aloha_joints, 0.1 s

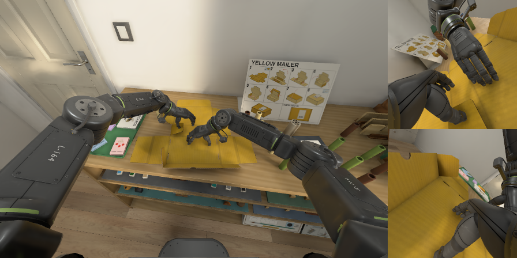R joints 58 26 -73 75 90 -56 -49, 536 -27 13, 1 3 -100, 9 100 3, 81, tips 13 -10 103, 18 89 104, 3 90 105, -11 90 102, -24 88 86. L joints 85 12 -126 45 -14 44 96, 627 38 43, 2 -12 -99, -20 97 -12, 55, tips 12 -5 105, 18 -73 105, 3 -73 105, -10 -73 102, -23 -74 92. Torso joints 765. Base. Head 0 49. Camera 127 -2 583, 66 0 -75, 0 -100 0
[1.491, 0.218, -2.194, 0.783, -0.241, 0.759, 1.678, 0.69, 0.012, -0.005, 0.105, 0.018, -0.073, 0.105, 0.003, -0.073, 0.105, -0.010, -0.073, 0.102, -0.023, -0.074, 0.092, 1.010, 0.447, -1.271, 1.302, 1.562, -0.969, -0.853, 1.00, 0.013, -0.010, 0.103, 0.018, 0.089, 0.104, 0.003, 0.090, 0.105, -0.011, 0.090, 0.102, -0.024, 0.088, 0.086, 0.765, 0.000, 0.000, 0.000, -0.002, 0.850]

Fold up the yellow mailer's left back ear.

[1.427, 0.165, -2.177, 0.678, -0.237, 0.780, 1.649, 0.66, 0.013, -0.007, 0.105, 0.018, -0.073, 0.105, 0.003, -0.073, 0.105, -0.010, -0.073, 0.102, -0.023, -0.075, 0.092, 1.006, 0.425, -1.287, 1.261, 1.553, -0.974, -0.860, 0.89, 0.012, -0.006, 0.103, 0.018, 0.089, 0.104, 0.001, 0.089, 0.107, -0.011, 0.090, 0.102, -0.024, 0.088, 0.086, 0.764, 0.000, 0.000, 0.000, -0.003, 0.847]
